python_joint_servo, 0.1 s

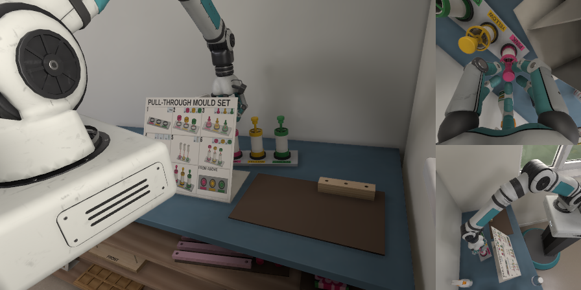R joints -23 54 75 0 50 -85, 657 256 165, 0 0 -100, -32 95 0, 31, tips 0 -24 146, 22 -7 146, 14 19 146, -14 19 146, -22 -7 145. Torso joints 684. Base. Camera -2 -375 495, 61 67 -42, 68 -72 -13
arm.servo_j([-0.404, 0.947, 1.313, -0.001, 0.877, -1.489])
arm.gripper.move(0.031)
arm.move_thumb(0.000, -0.024, 0.146)
arm.move_index(0.022, -0.007, 0.146)
arm.move_middle(0.014, 0.019, 0.146)
arm.move_ring(-0.014, 0.019, 0.146)
arm.move_little(-0.022, -0.007, 0.145)
torso.move(0.684)
base.move(0.000, 0.000, 0.000)

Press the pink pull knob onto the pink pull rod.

arm.servo_j([-0.396, 0.903, 1.324, -0.002, 0.912, -1.458])
arm.gripper.move(0.049)
arm.move_thumb(0.000, -0.032, 0.147)
arm.move_index(0.031, -0.010, 0.147)
arm.move_middle(0.019, 0.026, 0.146)
arm.move_ring(-0.018, 0.026, 0.146)
arm.move_little(-0.031, -0.011, 0.146)
